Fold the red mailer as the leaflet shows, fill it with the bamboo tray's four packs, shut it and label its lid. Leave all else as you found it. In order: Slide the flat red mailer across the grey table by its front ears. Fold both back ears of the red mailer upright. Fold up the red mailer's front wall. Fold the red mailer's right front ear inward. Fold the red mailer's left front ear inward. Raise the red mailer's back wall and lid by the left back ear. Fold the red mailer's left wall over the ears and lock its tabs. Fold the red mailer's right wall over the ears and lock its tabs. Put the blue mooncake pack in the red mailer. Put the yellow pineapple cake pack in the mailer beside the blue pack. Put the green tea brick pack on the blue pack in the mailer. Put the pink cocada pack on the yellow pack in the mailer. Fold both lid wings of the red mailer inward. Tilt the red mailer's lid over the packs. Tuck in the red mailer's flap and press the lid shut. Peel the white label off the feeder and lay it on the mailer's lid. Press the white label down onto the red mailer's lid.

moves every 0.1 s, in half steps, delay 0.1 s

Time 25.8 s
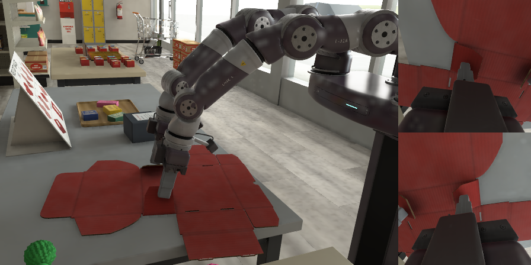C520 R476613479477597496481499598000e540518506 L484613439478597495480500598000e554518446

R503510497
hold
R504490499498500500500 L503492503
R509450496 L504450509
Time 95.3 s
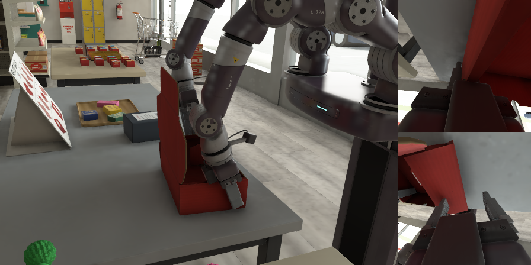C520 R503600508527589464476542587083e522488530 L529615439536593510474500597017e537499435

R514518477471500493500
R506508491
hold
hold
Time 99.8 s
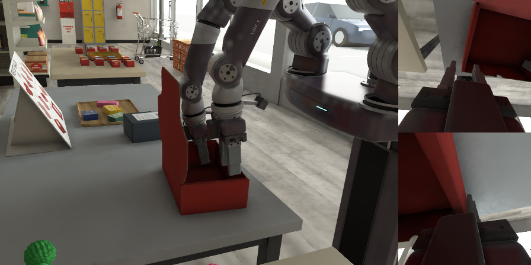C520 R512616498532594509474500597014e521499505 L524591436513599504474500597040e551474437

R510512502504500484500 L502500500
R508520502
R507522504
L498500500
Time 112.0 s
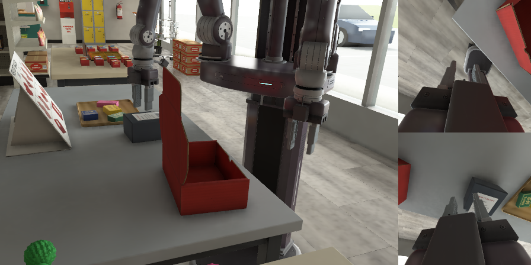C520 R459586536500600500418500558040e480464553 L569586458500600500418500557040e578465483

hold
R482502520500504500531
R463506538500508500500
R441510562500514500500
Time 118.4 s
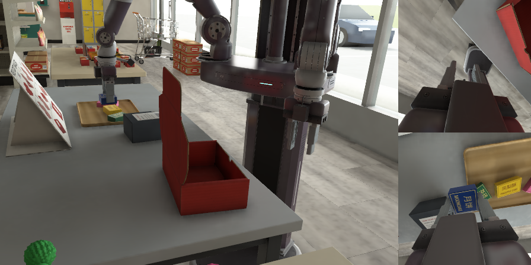C520 R426591573500600508460493591057e462473573 L569586458501600500418501557040e578465483

R608496421503504498500
R609498422503504498500
R612498426503502498500
R612498426503502498500
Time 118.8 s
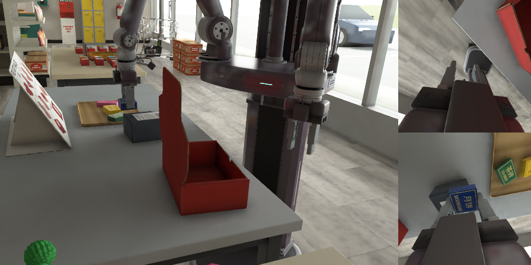C520 R447591557501599511462490592057e473468560 L569586458501600500418500557040e578465483

R613500427503502498500
R614500429505502497500
R615500431504504495500
R615500433502504496500
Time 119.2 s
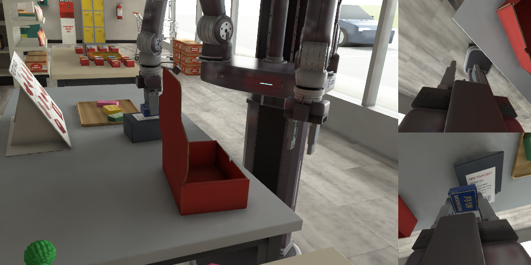C520 R468590544501599515463486592057e483467551 L569586458501600500418500557040e578465483

R612500430502502496500
R608500424502502496500
R597500412500504497500
R583502399498504497500
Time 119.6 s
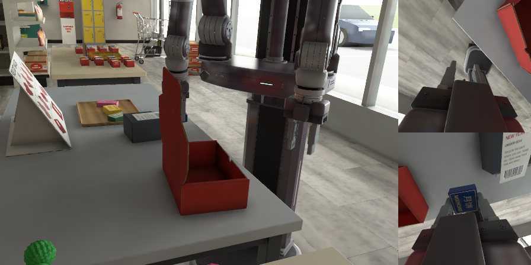C520 R493591527502598519465483592057e501469537 L569586458501600500418500558040e578465483

R567502387493504497500
R548500378492506499500
R533500374490506500500
R521500370488504501500
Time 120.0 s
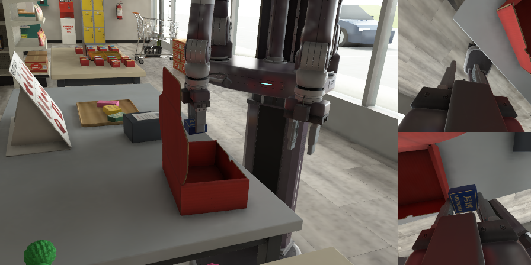C520 R505591502502599516468486594057e509475526 L569586458501600500418500558040e578465483

R517500368487504502500
R514500368487506502500
R512500369487506502500
R512500369487504502500
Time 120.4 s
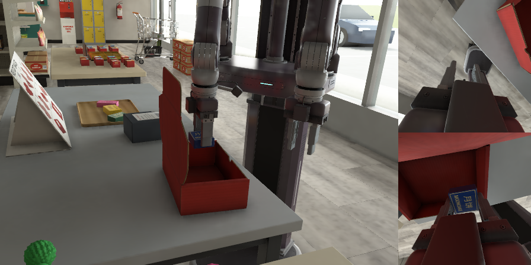C520 R508592475501600509472492596057e512485516 L569586458501600500418500558040e578465484

R513500383487504502500
R508500408488504501500
R506500442
R503498476
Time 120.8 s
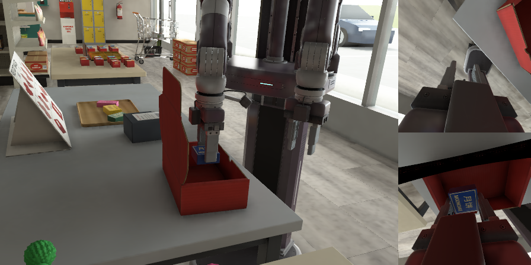C520 R510592452500600502474498597057e513497509 L569586458500600500418500558040e578465484

hold
hold
hold
hold
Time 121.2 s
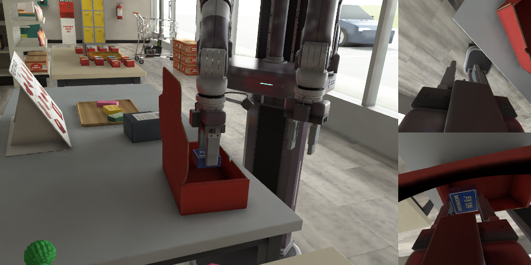C520 R510592451500600501474499597057e513497509 L569586458500600500418500558040e578465484

hold
R498500504
hold
hold
hold
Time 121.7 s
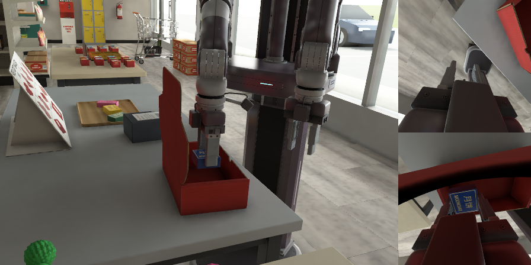C520 R510593451500600501474499597057e513497509 L569586458500600500418500557040e578465484

R497514510497500500500
R493534515
R495558513
R496576508
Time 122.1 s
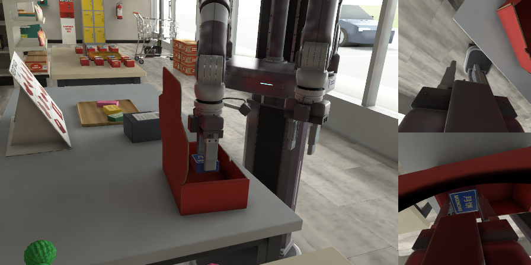C520 R509600453500600500474500597057e512500508 L569586458500600500418500557040e578465484

R498582504498500501500
R498572501
R501552502
R501530502
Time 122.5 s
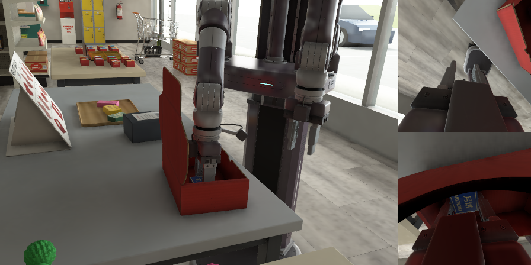C520 R509615453500600500474500597057e512512506 L569586458500600500418500558040e578465484

R500512503
R500502503
hold
hold
R500502503500500500510
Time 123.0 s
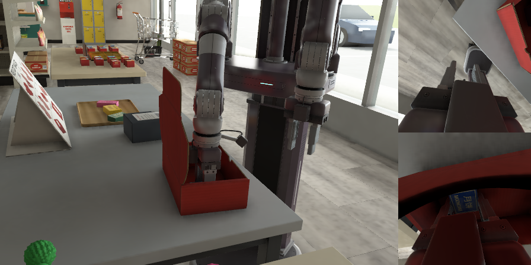C520 R509616453500600500474500597057e512513506 L570586458500600500418500558040e578465483

hold
hold
hold
R500482503
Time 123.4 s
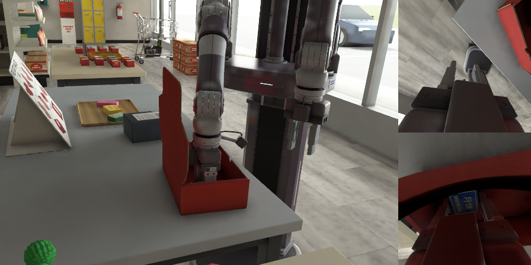C520 R509617453500600500474500597067e512514506 L569586458500600500418500558040e578465484

R500456503
R500422503
R501392504
R496392530503506500500
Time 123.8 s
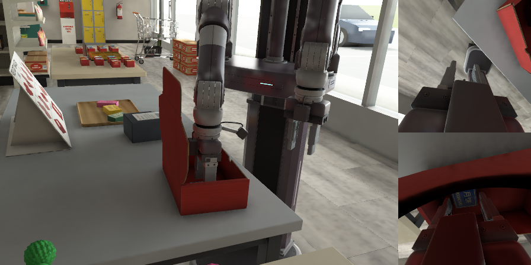C520 R509606453500600499474501597067e512502508 L569586458500600500418500558040e578465484

R493418573507518500500
R490454610512528499500
R487482630514532500500
R485496638514534500500
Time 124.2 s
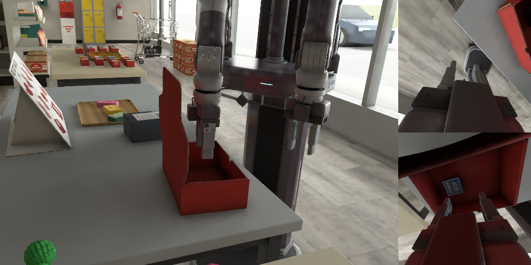C520 R508591468500600504488496599067e511483518 L570586458500600500418500558040e578465483

R486500640514534500500
R485500641514536500500
R485500641516536501500e483458539 Le501500502
R478500638514534502500
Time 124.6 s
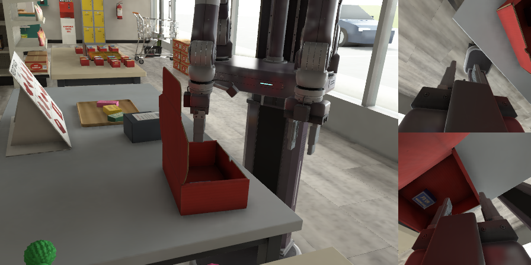C520 R505591493502599511510489599067e509476526 L569586458500600500418500558040e578465483

R467500634511532502500
R451500628508530501500
R434500621506528501500
R419500611504524502500
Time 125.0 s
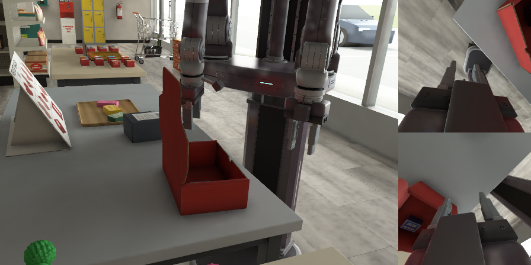C520 R498591520504598517533482593067e503469535 L569586458500600500418500558040e578465484

R407500600501520504500
R400500591499518506500
R396500588498516504500
R394498585498516504500
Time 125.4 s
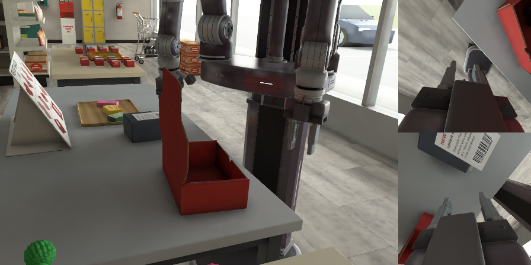C520 R477591543506599516548483586067e484467550 L569586458500600500418500558040e578465484

R392498586497516507500
R395498587497516507500
R397500590497516507500
R400500593499516506500
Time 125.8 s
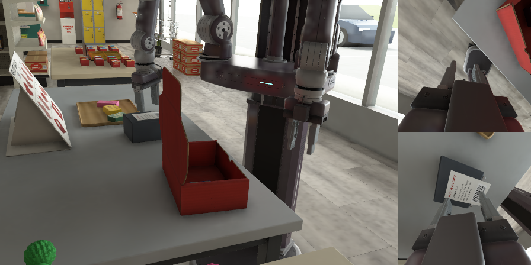C520 R455591560506599511558488580067e471468565 L569586458500600500418500557040e578465484

R405502597498518504500
R411506602496518505500
R417508608497520507500
R423510613497520507500
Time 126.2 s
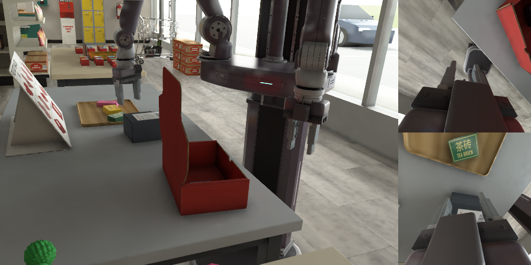C520 R436593580505600507568492573067e462472581 L569586458501600500418500558040e578465484

R433512616496520505500
R438514620495522506500
R439514622495522506500
R450512609496520505500
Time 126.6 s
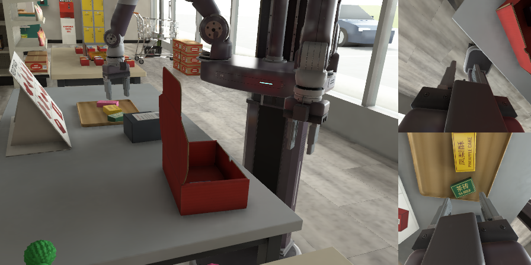C520 R422596604502600501579497561067e456480598 L569586458501600500418500558040e578465484

R463510585498514504500
R475506555500510503500
R489502525
hold
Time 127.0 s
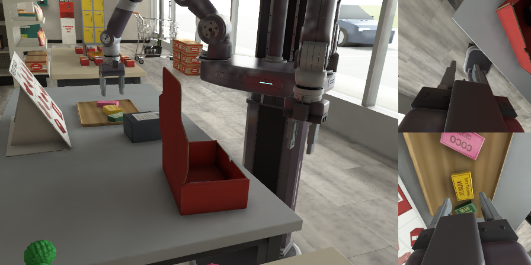C520 R414598618501600499584500554067e454485605 L569586459501600500418500558040e578465484

R503498500
hold
hold
hold
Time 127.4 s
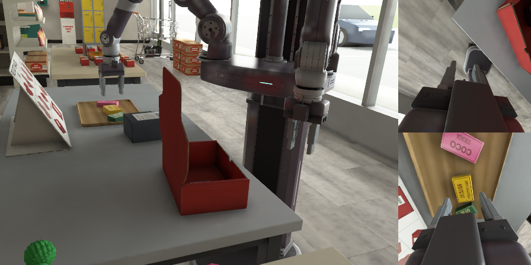C520 R414598619500600500584500553067e454485605 L569586458501600500418500558040e578465484

R504498499
hold
hold
hold
R503532493
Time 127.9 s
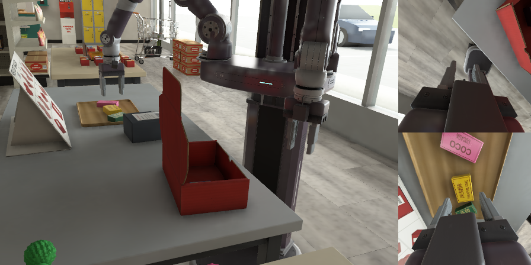C520 R414598619500600500584500553067e454485605 L569586458501600500418500558040e578465484

R504564488501500502500
R503570490
R502556496
R503546498
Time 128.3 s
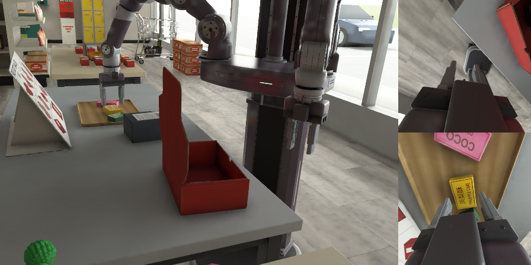C520 R414611617500600500584500554067e450494606 L569586458501600500418500558040e578465484

R503536498
R503520500
hold
hold
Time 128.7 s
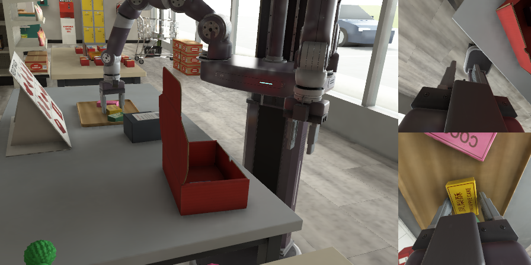C520 R414616617500600500584500553067e449499606 L569586458501600500418500557040e578465484

hold
R502498499500500500497
hold
R503498500500500500497
hold
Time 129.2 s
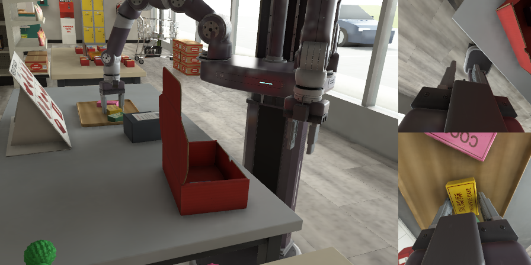C520 R414616617500600500584500553064e448499606 L569586458501600500418500558040e578465484

R503498500498500501497
hold
R502496499500500500497
hold
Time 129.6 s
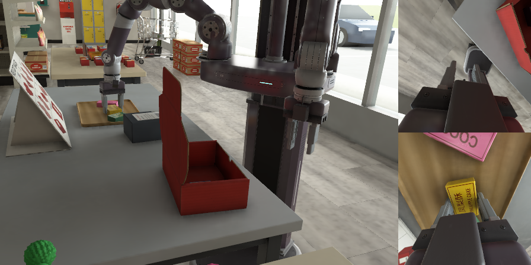C520 R414617617500600499585501553056e449499606 L569586458501600500418500558040e578465484

R501498502501498502497
R503498500
R503498500500500500497
R503498500500500500497
